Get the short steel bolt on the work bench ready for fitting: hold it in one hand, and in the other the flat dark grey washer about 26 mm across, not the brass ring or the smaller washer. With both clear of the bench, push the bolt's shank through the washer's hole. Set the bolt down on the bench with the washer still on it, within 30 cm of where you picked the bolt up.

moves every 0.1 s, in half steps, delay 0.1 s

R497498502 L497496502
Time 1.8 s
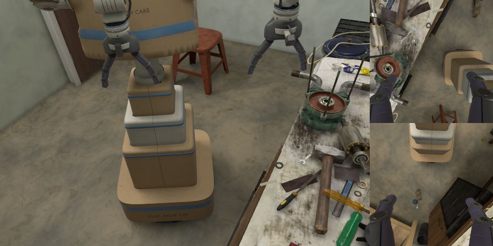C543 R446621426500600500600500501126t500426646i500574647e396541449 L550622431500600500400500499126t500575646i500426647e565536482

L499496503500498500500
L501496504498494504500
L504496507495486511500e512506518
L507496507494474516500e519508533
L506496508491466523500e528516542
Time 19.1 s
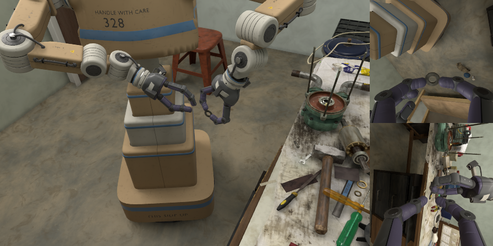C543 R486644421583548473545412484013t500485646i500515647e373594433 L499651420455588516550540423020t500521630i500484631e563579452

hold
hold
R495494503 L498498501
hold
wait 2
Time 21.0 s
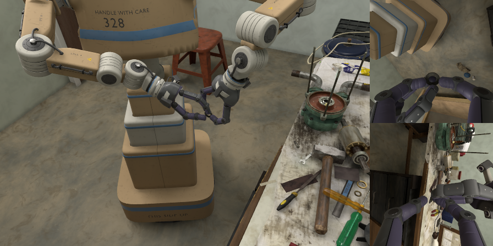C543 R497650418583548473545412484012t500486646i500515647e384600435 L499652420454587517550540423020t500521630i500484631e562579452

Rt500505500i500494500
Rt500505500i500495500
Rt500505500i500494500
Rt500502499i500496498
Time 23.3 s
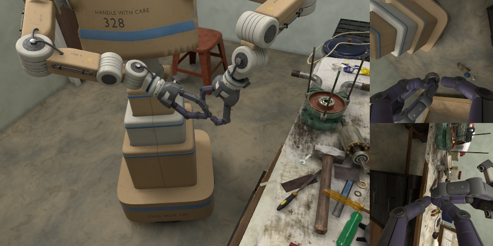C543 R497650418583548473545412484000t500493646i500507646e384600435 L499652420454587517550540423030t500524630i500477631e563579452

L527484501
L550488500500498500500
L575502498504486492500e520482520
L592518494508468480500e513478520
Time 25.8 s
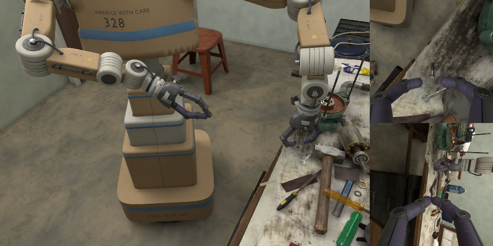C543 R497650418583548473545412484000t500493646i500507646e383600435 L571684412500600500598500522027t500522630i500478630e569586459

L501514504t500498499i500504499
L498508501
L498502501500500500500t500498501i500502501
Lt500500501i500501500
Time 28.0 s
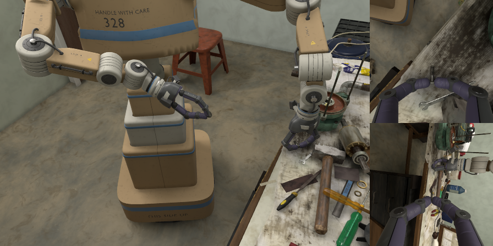C543 R497650418583548473545412484000t500493646i500507646e383600435 L571688412500600499597500524006t500513629i500490630e569588459

R496498501503502498500 L497486502
R493498500506502494500 L495472503
R491498501506500494500 L494458506
R490500499506500494500 L482446509500508500500
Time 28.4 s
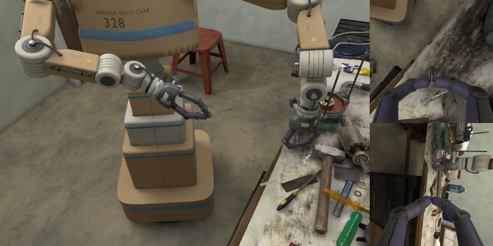C543 R496650418584547473543412481000t500493646i500507646e382601435 L570685412500600499597500524006t500512629i500490630e570587460

R490502499509500492500 L467434512497522502500
R487502499511500491500e487512502 L454438514495538503500
R486502497511502488500e487512502 L447460514493550504500
R485502496513502487500e483518504 L443476512492558506500
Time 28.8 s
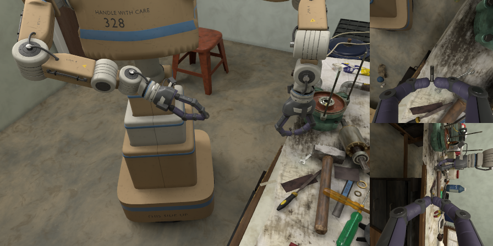C543 R494651417587544476538411475000t500493646i500507646e379603435 L563673414498600496600502505006t500512629i500490630e574581464

R483504497514500486500 L443484509492562506500
R483504497517500486500 L443488509489562505500
R483504497519500485500 L445490510489562505500
R482504498519500485500 L445488510488562503500
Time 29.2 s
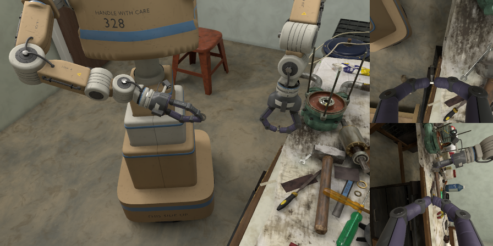C543 R491652416591537480529411464000t500493646i500507646e375607436 L551671416492599491592504461006t500512629i500490630e575580467

R481504496516498485500 L443488509487560502500
R479504494516498485500 L443488509486560500500e499492498
R483504497519498485500 L446490509484558501500
R483504497520498487500 L446490509484558501500i500505498
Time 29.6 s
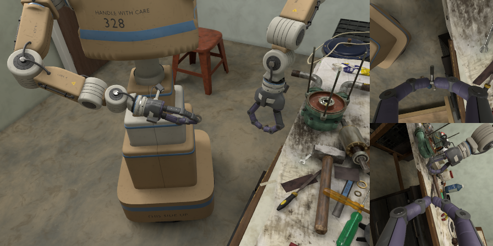C543 R488653415594530486520414453000t500493646i500507646e370612438 L540669417487598486566498425006t500512629i500490630e576579468

R482504498520498487500 L446490509483560499500
R481504496519498485500 L443488509482562498500
R482504495517498486500 L443488509481560496500
R483506497518496488500 L443488509481558496500
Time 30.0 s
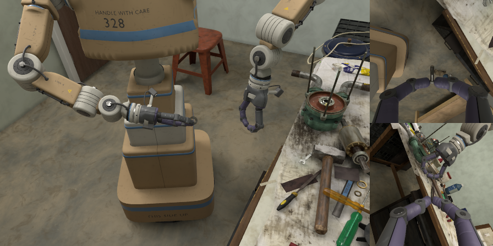C543 R485655414597522491512420442000t500493646i500507646e368617441 L528667418481596481528487405005t500512630i500490631e576579468

R483504497520496487500 L445488510481558496500
R482504498520496487500 L445490510479558494500e491494487
R482504498518496488500 L445490510477558494500
R482506495518494488500 L443488509477556494500
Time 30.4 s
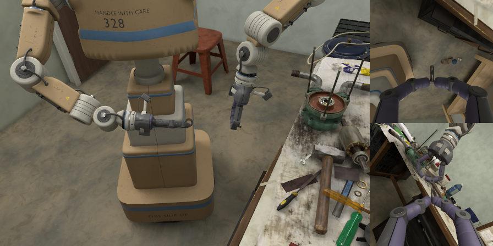C543 R481656413599514496507428431000t500493646i500507646e367621443 L517666420476594476486472405005t500512630i500490631e575578466

R482504495519494490500 L443488509477556494500
R483504497521494488500 L445490508476556492500
R483504497519494490500 L446490509475556491500
R483506497519494490500 L443488509473556489500
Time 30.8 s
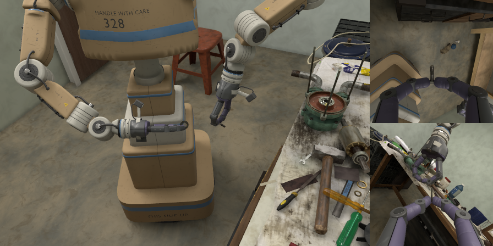C543 R478658412600506502505438421000t500493646i500507646e368624445 L505664421470591471449459424005t500512630i500490631e572579463

R482504495519494490500 L442488510472556490500
R483504497518494491500 L443490509472554490500e481500474
R486502497515494490500 L446490509471554488500
R487500499513494491500 L445488510470552487500
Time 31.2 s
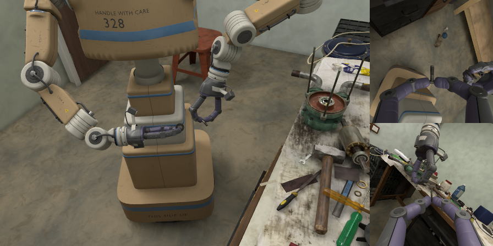C543 R475659411600499507505449414000t500493646i500507646e371626447 L494662422465587466421453460005t500512630i500490631e568579458

R490502499513496494500 L442490510470552487500
R490502499511496495500 L437494503472548487500
R491500501509496496500 L435500495476540489500
R491498501508496497500 L440504489483526492500
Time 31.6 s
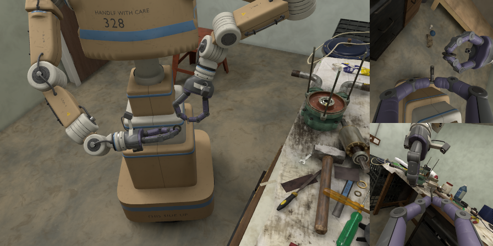C543 R473660410599493510506457410000t500493646i500507646e375628448 L482661423460584462410457500005t500512630i500490631e562580451

R493498500505498497500 L456504488
R496498501503498498500 L476502492497502499500
hold
hold
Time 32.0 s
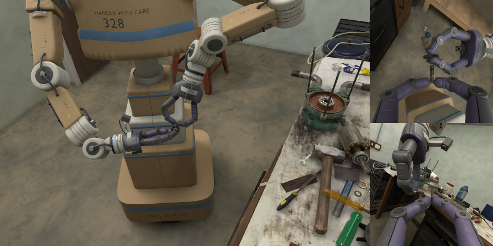C543 R472660410599491512507460409000t500493646i500507646e378628448 L474662421459582461409460510005t500512630i500490631e554582445

hold
hold
L499496498
L501494494
L503494493
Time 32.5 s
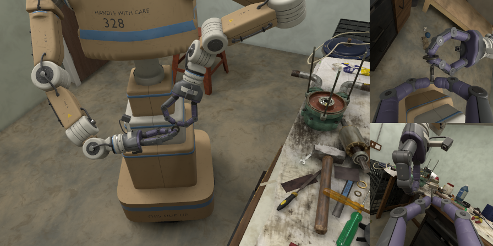C543 R472660410599491512507460409000t500493646i500507646e378628448 L474662420459582461409460510005t500512630i500490631e554582445

L502492492
L499492491
L499492491
L499492491i500505497
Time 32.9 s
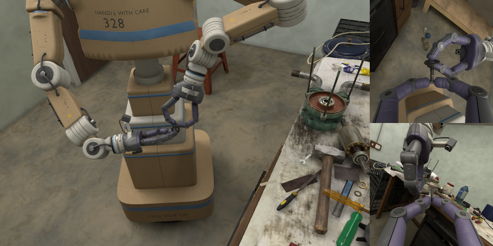C543 R472660410599491512507460409000t500493646i500507646e378628448 L475661418459582461409460510005t500512630i500490631e554581445

L499492491e496488498
L499494491e496490498
L497494492
L498492489
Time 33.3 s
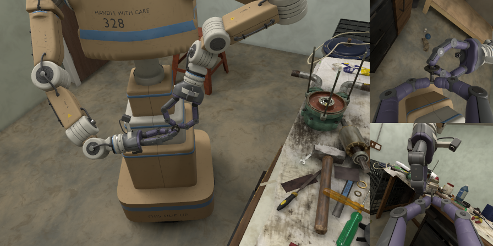C543 R472660410599491512507460409000t500493646i500507646e378628448 L475660416459582461409460510005t500512630i500490630e554580445

L498492489
L498494494
L498494497
hold
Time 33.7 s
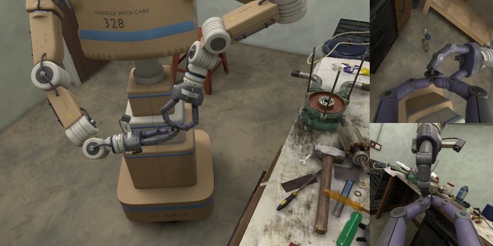C543 R472660410599491512507460409000t500493646i500507646e378628448 L475660414459582461409460510005t500512630i500490630e554579445

hold
R497498502i500491496
R496500501t500503499i500496499 L498498504
R494502502t500499500i500501500
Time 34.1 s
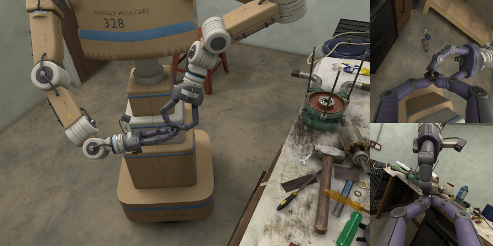C543 R472660410599491512507460409000t500493646i500507646e378628448 L474659413459582461409460510005t500512630i500490630e554579445

R492506498t500497500i500503500
R481514493t500495500i500504500
R467520490i500504500 L501496502
R446518490t500497500i500503500 L509494503
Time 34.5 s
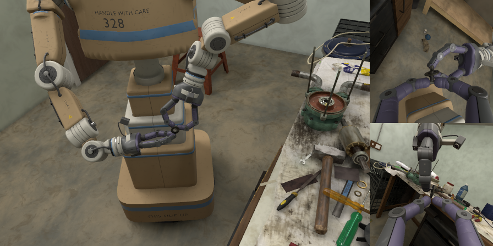C543 R470663409599491512507460409003t500490646i500510647e382628449 L474659414459582461409460510005t500513630i500490630e554579445

R428510493 L523492506
R422506494t500499500 L547490505499496496500
R428502497 L569492500499490491500
R446502498 L590500488500482486500
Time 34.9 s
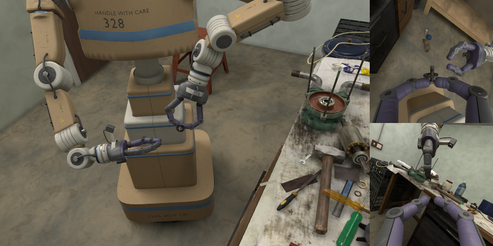C543 R457666406599491512507460409009t500487646i500513647e379629449 L480658414460583460409460509005t500513630i500490630e558578448

R462500501 L604508476499474481500
R483496504 L612514469497470478500e519490518
L615514467493468476500e514490514
L612514469493468476500
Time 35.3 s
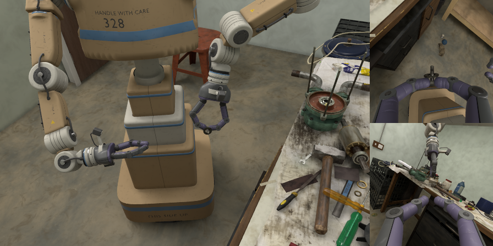C543 R449667405599491512507460409009t500487646i500513647e375629449 L501660409477586454404472494005t500513630i500490630e565576454

L613514468493468476500
L612516469493468476500
L612516469492468477500
L610516468490468478500
